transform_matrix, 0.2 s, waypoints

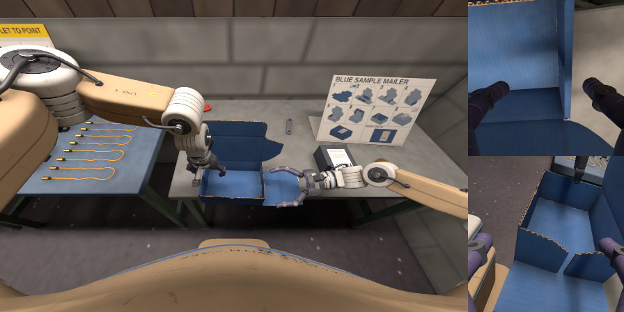R 322 -153 897, -1 95 -30, 97 8 21, 105, tips 0 -61 146, 0 61 147. L 372 91 909, 15 -1 -99, 8 100 0, 73, tips 0 45 146, 0 -45 147. Base. Head 0 54. Camera 91 -2 1412, 58 0 -81, 0 -100 0
right matrix: -0.222 0.975 -0.011 0.322 0.291 0.077 0.954 -0.153 0.931 0.209 -0.301 0.897; gripper: 0.105; thumb: 0.000 -0.061 0.146; index: 0.000 0.061 0.147
left matrix: -0.986 0.083 0.145 0.372 0.082 0.997 -0.011 0.091 -0.146 0.001 -0.989 0.909; gripper: 0.073; thumb: 0.000 0.045 0.146; index: 0.000 -0.045 0.147
base: 0.000 0.000 0.000
head: -0.001 0.948

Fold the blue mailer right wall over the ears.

right matrix: -0.418 0.908 0.009 0.303 0.422 0.185 0.887 -0.178 0.804 0.375 -0.461 0.886; gripper: 0.112; thumb: 0.000 -0.065 0.146; index: 0.000 0.064 0.146
left matrix: -0.978 0.109 0.179 0.376 0.107 0.994 -0.023 0.071 -0.180 -0.003 -0.984 0.909; index: 0.000 -0.045 0.146
